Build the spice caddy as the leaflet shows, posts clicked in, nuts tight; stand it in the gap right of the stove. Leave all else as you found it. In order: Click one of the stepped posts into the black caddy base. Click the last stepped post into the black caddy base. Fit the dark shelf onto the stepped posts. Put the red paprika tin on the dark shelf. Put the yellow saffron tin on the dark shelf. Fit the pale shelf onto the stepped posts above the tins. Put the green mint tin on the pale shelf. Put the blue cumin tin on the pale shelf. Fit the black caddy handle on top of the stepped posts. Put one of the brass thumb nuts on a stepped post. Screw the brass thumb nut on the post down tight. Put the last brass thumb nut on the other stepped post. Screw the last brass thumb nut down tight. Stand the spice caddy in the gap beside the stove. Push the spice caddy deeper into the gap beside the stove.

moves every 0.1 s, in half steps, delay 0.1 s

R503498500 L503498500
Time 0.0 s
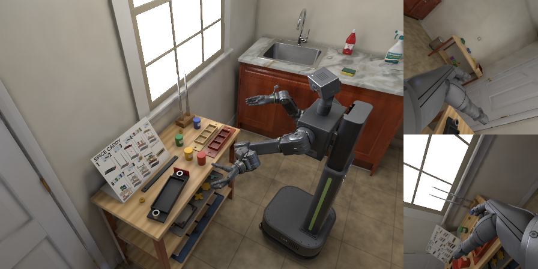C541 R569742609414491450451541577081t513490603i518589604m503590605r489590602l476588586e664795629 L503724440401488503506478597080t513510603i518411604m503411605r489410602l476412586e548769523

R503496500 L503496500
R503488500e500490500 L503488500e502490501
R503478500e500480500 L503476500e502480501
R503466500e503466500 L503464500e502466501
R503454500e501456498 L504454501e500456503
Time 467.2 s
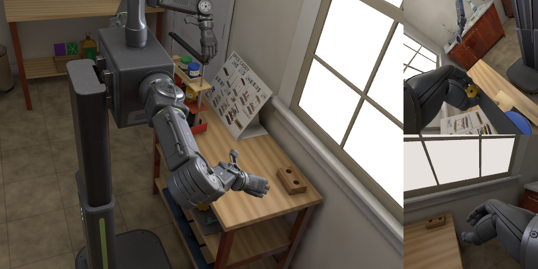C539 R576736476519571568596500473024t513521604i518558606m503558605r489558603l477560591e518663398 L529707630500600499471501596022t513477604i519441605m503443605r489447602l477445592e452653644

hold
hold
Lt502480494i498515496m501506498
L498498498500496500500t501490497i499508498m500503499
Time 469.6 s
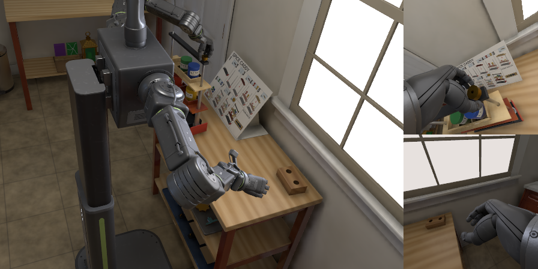C539 R576736476519571568596500473024t513521604i518558606m503558605r489558603l477560591e518663398 L529706630501600500430501428037t512486604i518436605m503436605r489436602l477433592e442654643

Lt500495500i500505500m500505500r500505500l500507500
Li500505500m500505500l500509500
Lt500496500i500505500m500505500r500505500l500503500
Lt500496500i500504500m500505500r500504500l500503500
Li500502500m500501500r500506500l500504500
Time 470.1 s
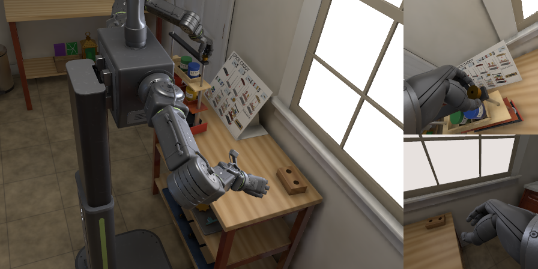C539 R576736476519571568596500473024t513521604i518558606m503558605r489558603l477560591e518663398 L529707630500600500430500428027t513481604i518441605m503441605r489441602l477441592e442654643

Lt501488497i500507498m500501499r500504500
Lt502480494i499511497m501503499
Lt502478493i499513496m501504498
L498498500500512500500t502477493i499515496m500506499r500501500l500501500
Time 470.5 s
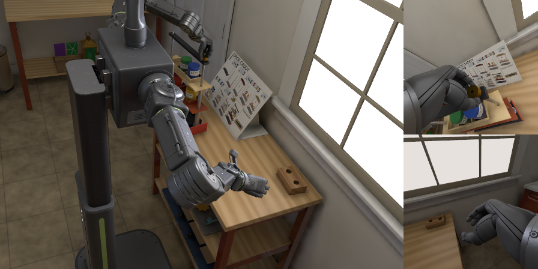C539 R576736476519571568596500473024t513521604i518558606m503558605r489558603l477560591e518663398 L529707630500600500430500428023t513478604i518442605m503444605r489446602l477444592e442654643

L498500500500528500500r500503500l500503500
L498500500500552500500
L498500500500572500500t501481494i500514496m500504498
L498500500500594500500t501484495i500512497
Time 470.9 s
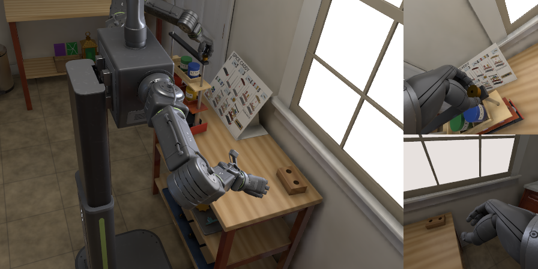C539 R576736476519571568596500473024t513521604i518558606m503558605r489558603l477560591e518663398 L529707630500600500415500447022t513478604i518442606m503445605r489449602l477447592e437656643

L498500500500610498500t501485496i500511497m501503499
L498500500500622498500t501487496
L498500500498626498500
L498498500498626498500e526488504
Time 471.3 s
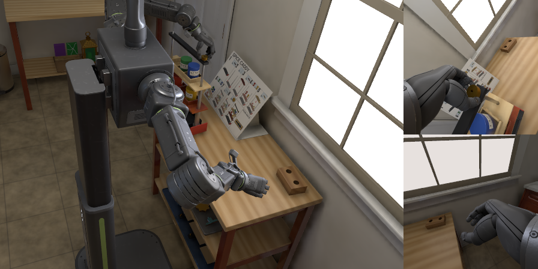C539 R576736476519571568596500473024t513521604i518558606m503558605r489558603l477560591e518663398 L528707630499600500400499501022t513478604i518441606m503444605r489449602l477447592e432659642

L498498500498626498500t501485496i499513497
L498498498498628498500t501481494i499515496m500505498e572474511
L498498498498626498500t501480494m500506498
L498498498496618498500t501481494e590472505
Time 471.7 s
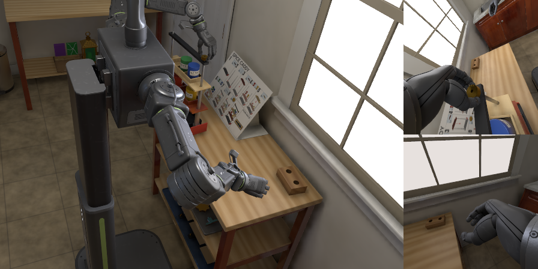C539 R576736476519571568596500473024t513521604i518558606m503558605r489558603l477560591e518663398 L529707630499600501426499567022t513477604i518441606m503444605r489449602l477447592e438656643

L498498496496600498500t502482494
L496498498498568500500t502483495i499514496m501505498
L496498498500536500500t502485496
Lt501486496i499512497m501504499
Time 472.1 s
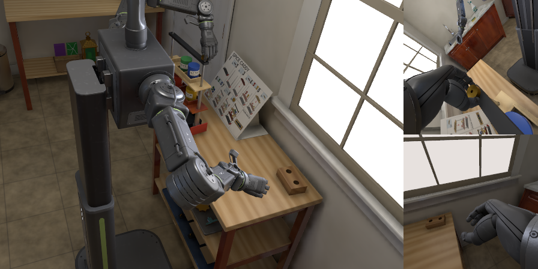C539 R576736476519571568596500473024t513521604i518558606m503558605r489558603l477560591e517663398 L529707630500600499469501595022t512478604i518442606m503444605r489449602l477447592e451653644

hold
Lt501486496
Lt502487497i499511497
L496500498500496500500t501493499i499506499m500502500
L496500498500488500500t501500500i500501500m500501500
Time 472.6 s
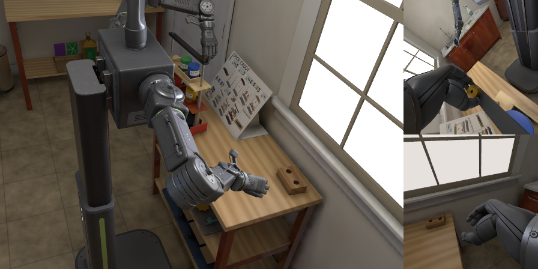C539 R576736476519571568596500473024t513521604i518558606m503558605r489558603l477560591e517663398 L529707630500600499472501596022t512478604i518442606m503444605r489449602l477447592e453653644

L494500500500470500500t500501500i500499500m500499500r500499500l500499500
L494500500500446500500t500501500i500498500m500498500r500498500l500498500
L494500500500418500500t500501500i500498500m500497500r500497500l500497500
L496498500500396500500t500502500i500497500m500497500r500496500l500496500
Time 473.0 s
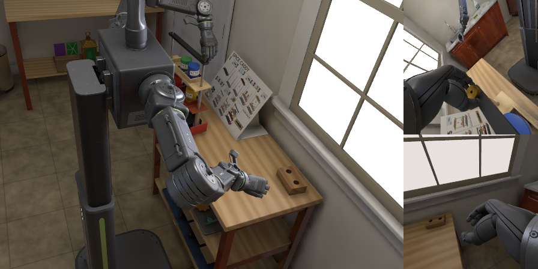C539 R576736476519571568596500473024t513521604i518558606m503558605r489558603l477560591e517663398 L529707630500600499459500591026t512480605i518440606m503442605r489448602l477447592e449654644

L498498500500380500500t501506500i500495500m500494500r500489500l500490500
L500496498500374498500t501505500i500497500m500494500r500489500l500489500
L500496496500370496500m500497500
L500496496500370496500e464510492
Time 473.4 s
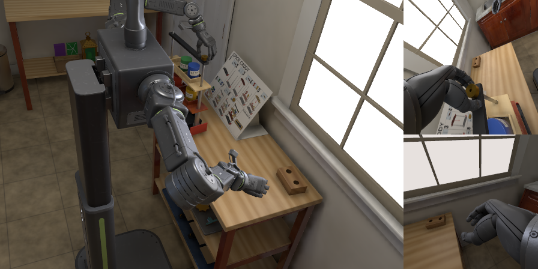C539 R576736476519571568596500473024t513521604i518558606m503558605r489558603l477560591e517663398 L528707630498600500413498549036t512485605i518436606m503436606r489439602l477437592e436658642

L500496496500370496500m500501500
L502496498500370496500
L502496500500376496500
L502494500502386496500e562466511
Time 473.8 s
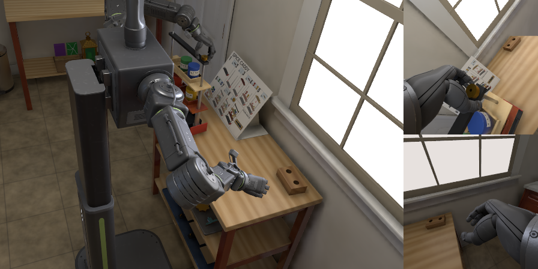C539 R576736476519571568596500473024t513521604i518558606m503558605r489558603l477560591e518663398 L528707630498600500403498477038t513486605i518436606m503435606r489435602l477434592e433658642

L500496502502412496500
L500496502504446498500
hold
hold
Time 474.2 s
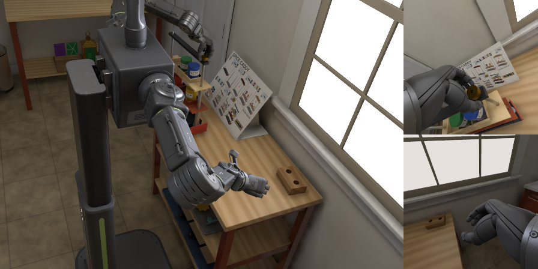C539 R576736476519571568596500473024t513521604i518558606m503558605r489558603l477560591e518663398 L529707630501600500429501429037t513486605i518436606m503436606r489435602l477433592e442654643

L496500500500498500500
hold
Lt500497500i500505500m500503500r500503500l500501500
Lt500495500i500507500m500506500r500505500l500507500
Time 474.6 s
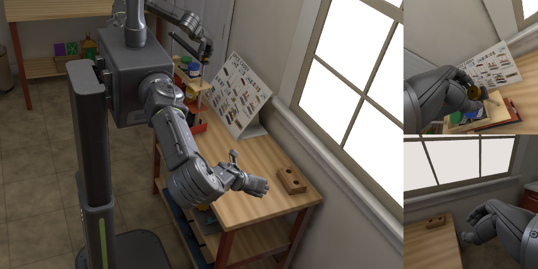C539 R576736476519571568596500473024t513521604i518558606m503558605r489558603l477560591e518663398 L529707630501600500431501428037t513486605i518436606m503436606r489435602l477433592e442653643

Lt500495500i500507500l500509500
Lt500495500i500505500m500506500r500505500l500503500
Lt500496500i500503499r500505500l500503500
Lt500499500i499504499m500501500r500505500l500503500
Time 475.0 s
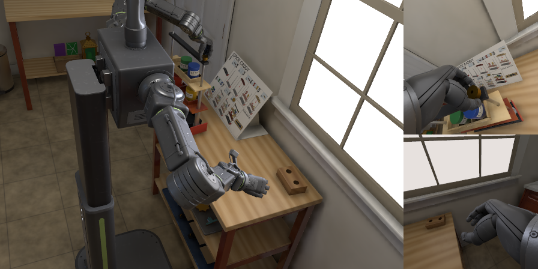C539 R576736476519571568596500473024t513521604i518558606m503558605r489558603l477560591e518663398 L529707630501600500431501428027t513481605i518442606m503442606r489441602l477441592e442653643

Lt500491498i499509498m500502499r500507500l500507500
Lt501482495i499513497m501504498
L496498498500502500500t502477492i499516495m501505497
L496498500500514500500
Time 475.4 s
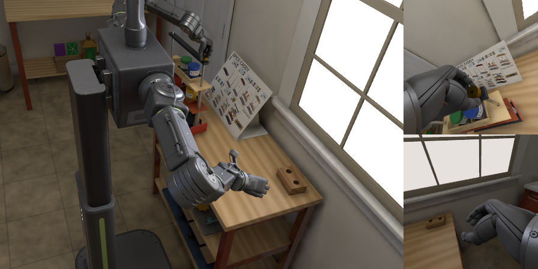C539 R576736476519571568596500473024t513521604i518558606m503558605r489558603l477560591e518663398 L529707630501600500431501428023t513479604i518442606m503444605r489448602l477446592e442653643

L496498500500530500500t502481495i499516496m500505499r500502500l500502500
L498498500500552500500t501486496i500514496m500505499
L498498500500572500500i500513497
L496500500500594500500t500488497i500512497m500503499
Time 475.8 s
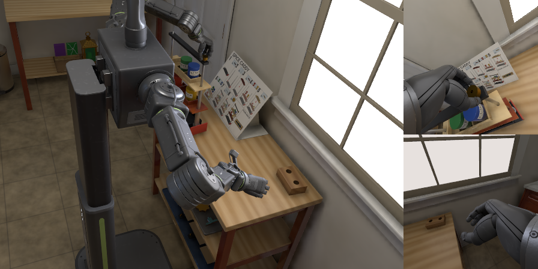C539 R576736476519571568596500473024t513521604i518558606m503558605r489558603l477560591e518663398 L529707630500600500421500439022t513478604i518442606m503444605r489450602l477448592e439655643

L496500500500610500500t500491498i499510498
L496500500500620498500t499493499m500502500
L498498500498624498500t499495499i499509498m500501500
L498498502498626498500t499496499i500508498e528486504
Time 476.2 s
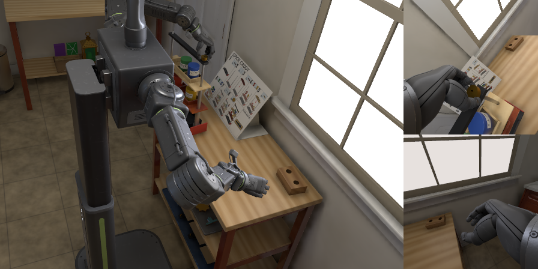C539 R576736476519571568596500473024t513521604i518558606m503558605r489558603l477560591e518663398 L528707630499600500400499493023t513479604i518442606m503444605r489451602l477449592e432659642

L498500502498628498500t499497499i500507498
L498500502498628498500
L498498500498626498500e586468509
L498498498496616498500t500493499i499510498m501503499
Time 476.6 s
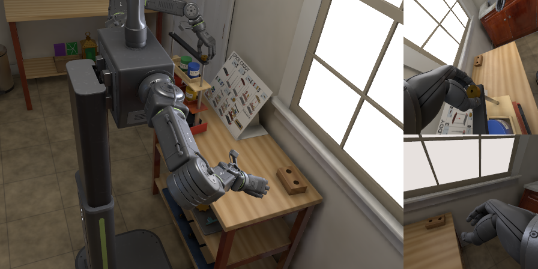C539 R576736475519571568596500473024t513521604i518558606m503558605r489558603l477560591e518663398 L529707630499600501420499560024t513479604i518442606m503444605r489451602l477449592e438656643

L496498498496600500500t500488497i499512497m501504499
L496498500498568500500t501485496i499514496
Lt501486497i499513497
L496498500500514500500t501489497i499511497
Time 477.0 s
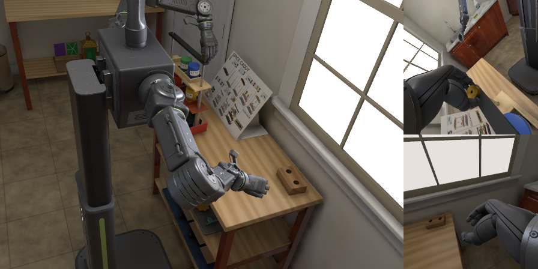C539 R576736476519571568596500473024t513521604i518558606m503558605r489558603l477560591e518663398 L529707630500600499467501594023t512479604i518443606m503444605r489451602l477449592e451653644

Lt500490498i499510498
Lt500494499i500508498m500502499
Lt500495499
L496498500500496500500t500497499i500504499m500501499
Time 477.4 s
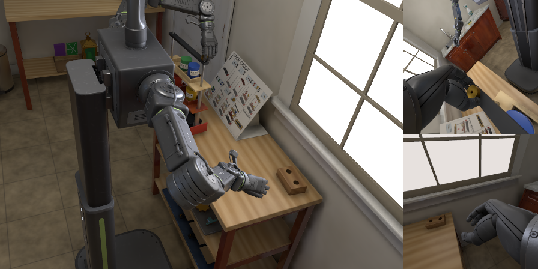C539 R576736476519571568596500473024t513521604i518558606m503558605r489558603l477560591e517663398 L529707630500600499473501596023t512479604i518442606m503444606r489451602l477449592e453653644

L496498500500488500500t500499500i499500500m501500500
L496498500500470500500t501500500i499499500m500499500r500499500l500499500
L496498500500446500500t500501500i500498500m500498500r500498500l500498500
L496500500500418500500t500502500i500498500m500498500r500497500l500497500
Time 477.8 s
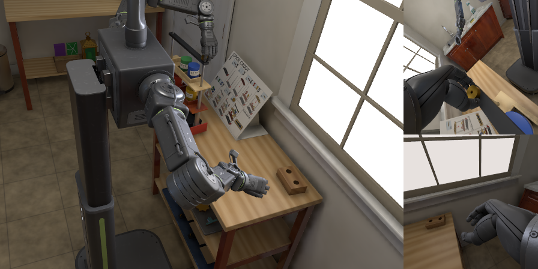C539 R576736476519571568596500473024t513521604i518558606m503558605r489558603l477560591e517663398 L529707630500600499466501594026t512480605i518441606m503443606r489451602l477449592e451653644

L496500500500396500500t500503500i500498500m500497500r500496500l500496500
L496498500500380500500t500506500i500494499m500494500r500489500l500491500
L498498498500374498500t500504500i500496499m500494500r500489500l500490500
L500496496500370496500m500497500r500490500l500490499
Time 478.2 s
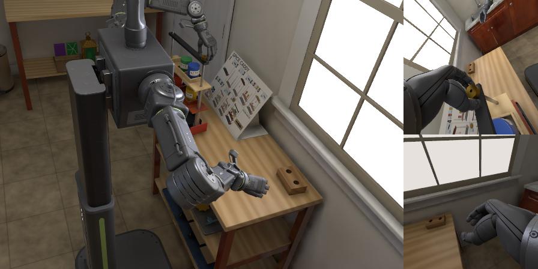C539 R576736476519571568596500473024t513521604i518558606m503558605r489558603l477560591e518663398 L528707630499600500423499564033t512483605i518437606m503438606r489445602l477443592e439656643

L500496496500370496500r500495500
L500496496500370496500i500501500
L502496498500370496500
L502496500500374496500
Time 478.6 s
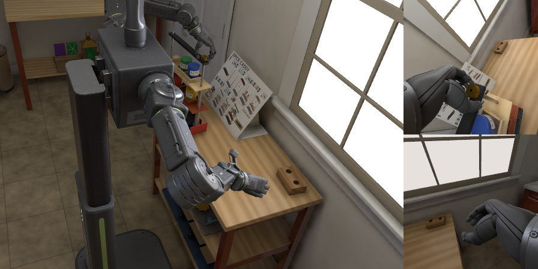C539 R576736476519571568596500473024t513521604i518558606m503558605r489558603l477560591e518663398 L528707630498600500400498495038t512486605i518435605m503435606r489436602l477434591e432659642

L502494500502386496500e562464511
L500496502502412496500
L500496502502448498500
L498498500502476500500
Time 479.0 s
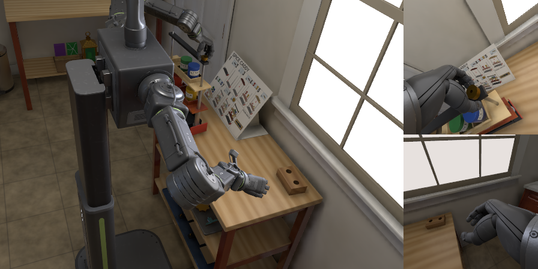C539 R576736476519571568596500473024t513521604i518558606m503558605r489558603l477560591e518663398 L529707630501600500426500433037t512486605i518436605m503435606r489435602l477433591e441654643

hold
hold
hold
Lt501497500i500503500m500503500r500503500l500504500
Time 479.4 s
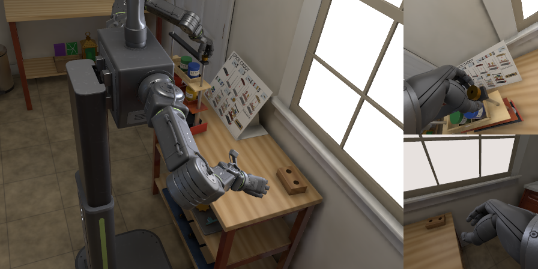C539 R576736476519571568596500473024t513521604i518558606m503558605r489558603l477560591e518663398 L529707630501600500430501428037t512486605i518436605m503435606r489435602l477433591e442654643

Lt501494500i500505500m500506500r500505500l500506500
Li500505500r500505500l500506500
Lt500495500i500505500m500506500r500505500l500506500
Lt500496500i500504500r500504500
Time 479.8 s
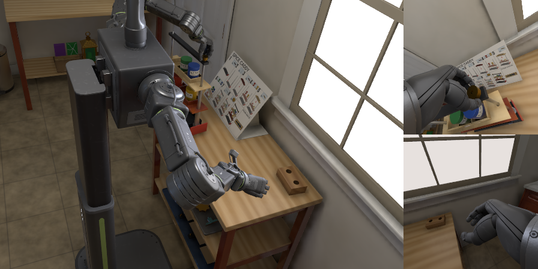C539 R576736476519571568596500473024t513521604i518558606m503558605r489558603l477560591e518663398 L529707630500600500430500428028t513481605i518441605m503441606r489440602l477439591e442654643

Lt500497499i500502499m500501499r500506500l500505500
Lt501491498i499505499m500502499
Lt501485495i499509497m500503498
L496498500500502500500t501484496m500504499
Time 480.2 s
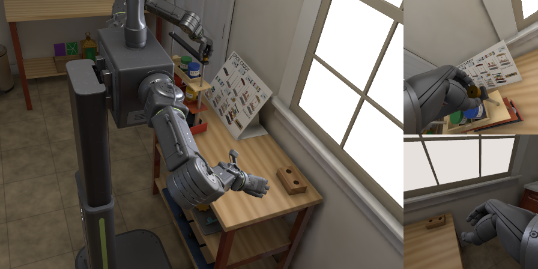C539 R576736476519571568596500473024t513521604i518558606m503558605r489558603l477560591e518663398 L529707630500600500430500428023t513479604i518442605m503443605r489447602l477445591e442654643

L498498500500514500500t501483495i500511497m500505498r500502500l500502500
L498498500500528500500
L498500500500550500500t501483495i499512497
L496500500500572500500m501505499
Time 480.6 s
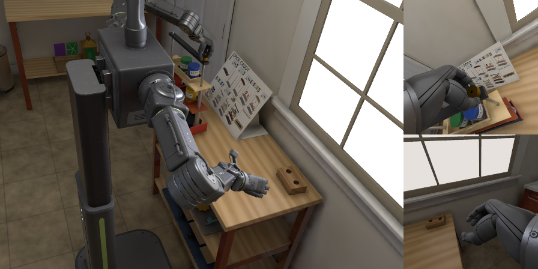C539 R576736476519571568596500473024t513521604i518558606m503558605r489558603l477560591e518663398 L529707630500600500424500435022t513478604i518442605m503444605r489448602l477447591e441654643

L496500500498594500500
L496500500498610498500t501481494i500513497m501506499
L498500502498620498500t501479493i500515496m500507498
L498498502500626496500
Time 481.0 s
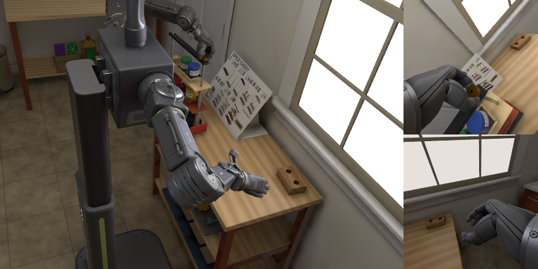C539 R576736476519571568596500473024t513521604i518558606m503558605r489558603l477560591e518663398 L528707629499600500401499483022t513477604i518441605m503443605r489449602l477447591e433658642

L498498500500628496500
L498498500498628498500
L498500500498628498500t501481494i499514496m501507498e572472511
L500498498498626498500t501483494
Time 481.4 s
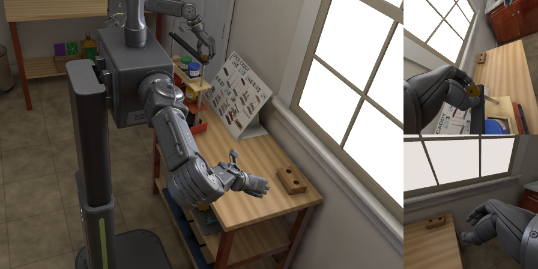C539 R576736476519571568596500473024t513521604i518558606m503558605r489558603l477560591e518663398 L528707630499600501415499553022t513477604i518441605m503443605r489449602l477447591e435658642

L498498498498616498500t501483495m501506498
L498498498498600500500t501484495i499513497
L498498498498568500500
hold
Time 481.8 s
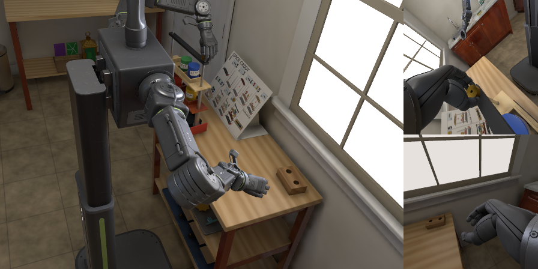C539 R576736476519571568596500473024t513521604i518558606m503558605r489558603l477560591e518663398 L529707630500600500463500593022t513477604i518442605m503443605r489449602l477447591e449654644

Lt500490498i499509498m501504499
Lt499491498
Li500508498
Lt500489497
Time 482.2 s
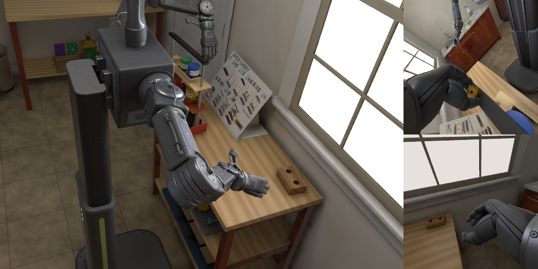C539 R576736476519571568596500473024t513521604i518558606m503558605r489558603l477560591e518663398 L529707630500600499473501596023t512479604i517442606m503443605r489449602l477447591e453654644

L496500500500496500500t500494499i500504499m500502499
L496500500500488500500t501500500i499500500m499500500
L496500500500470500500t500501500i499499500m500499500r500499500l500499500
L496500500500446500500t500502500i500498500m500498500r500498500l500498500
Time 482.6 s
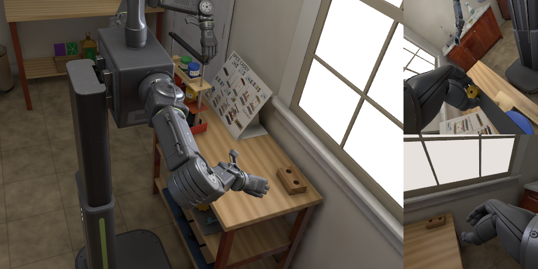C539 R576736476519571568596500473024t513521604i518558606m503558605r489558603l477560591e518663398 L529707630500600499469500595025t512480605i518441606m503443605r489449602l477447591e452654644

L498500500500420500500t501502500i500498500m501498500r500497500l500497500e436508497
L498498500500396500500t501503500i500497500m500497500r500496500l500496500
L498498500500380498500t500506500i500495500m500494500r500489500l500489500
L498496498500374498500t500504500
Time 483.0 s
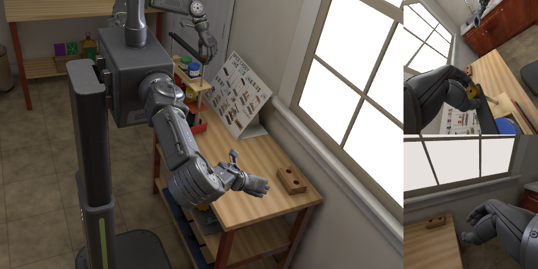C539 R576736476519571568596500473024t513521604i518558606m503558605r489558603l477560591e518663398 L528707630499600500429499571031t513482605i518438606m503439606r489445602l477443591e443655643

L498496496500370496500i500498500m500497500
L500496494500370496500i500501500
L500496496500370496500m500501500r500499500
L502496498500370496500
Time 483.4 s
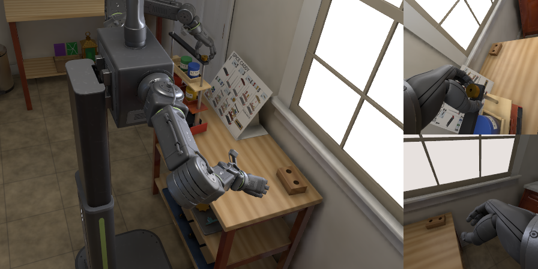C539 R576736476519571568596500473024t513521604i518558606m503558605r489558603l477560591e518663398 L528707630498600500400498505037t513485605i518436606m503435606r489436602l477434591e432659642

L502496500500374496500e548474507
L502496500502386496500
L500494502502412496500
L498496502502448498500
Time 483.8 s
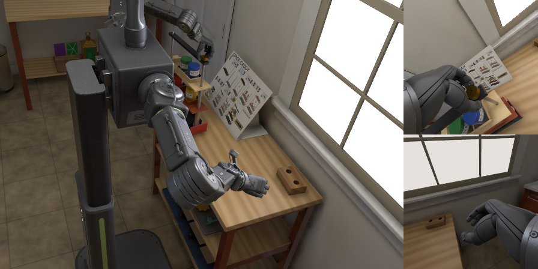C539 R576736476519571568596500473024t513521604i518558606m503558605r489558603l477560591e518663398 L529707629500600499420499440037t513486605i518436606m503436606r489436602l477434591e437656643

L498496502502476500500
L496498500502492500500
hold
hold
